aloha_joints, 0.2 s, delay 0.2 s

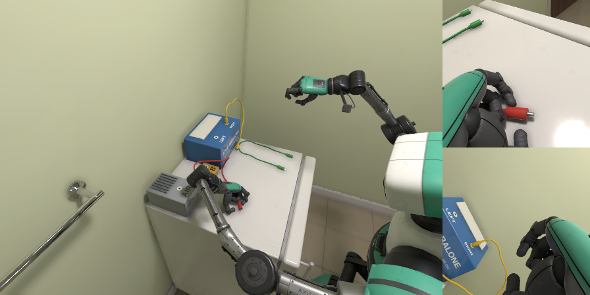R joints 102 71 -44 115 74 -64 1, 580 -259 1147, 65 -9 -76, 65 59 49, 13, tips 17 27 107, 18 67 108, 7 44 74, -10 40 66, -21 39 60. L joints 94 20 -63 51 110 -105 -57, 566 94 847, -40 8 -91, 18 98 0, 19, tips 17 -23 106, 19 -69 108, 7 -44 73, -10 -40 65, -21 -39 58. Torso joints 127. Base. Camera 293 526 1553, 49 -60 -63, -78 -63 -1
[1.642, 0.352, -1.108, 0.884, 1.921, -1.838, -0.992, 0.20, 0.017, -0.023, 0.106, 0.019, -0.069, 0.108, 0.007, -0.044, 0.073, -0.010, -0.040, 0.065, -0.021, -0.039, 0.058, 1.788, 1.240, -0.772, 2.007, 1.294, -1.114, 0.017, 0.14, 0.017, 0.027, 0.107, 0.018, 0.067, 0.108, 0.007, 0.044, 0.074, -0.010, 0.040, 0.066, -0.021, 0.039, 0.060, 0.127, 0.000, 0.000, 0.000]

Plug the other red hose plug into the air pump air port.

[1.646, 0.350, -1.107, 0.880, 1.921, -1.841, -0.991, 0.17, 0.017, -0.025, 0.106, 0.018, -0.069, 0.108, 0.007, -0.044, 0.073, -0.010, -0.040, 0.069, -0.021, -0.039, 0.059, 1.788, 1.240, -0.772, 2.007, 1.294, -1.114, 0.017, 0.14, 0.017, 0.027, 0.107, 0.018, 0.067, 0.108, 0.007, 0.044, 0.074, -0.010, 0.040, 0.065, -0.021, 0.039, 0.060, 0.127, 0.000, 0.000, 0.000]
